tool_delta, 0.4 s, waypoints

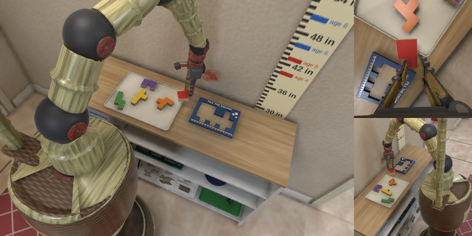R 139 921 837, -1 100 0, -16 0 99, 24. Base. Camera 1010, 6 81 58, 100 -8 0

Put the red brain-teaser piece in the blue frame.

R416453500500499548491 B500500500
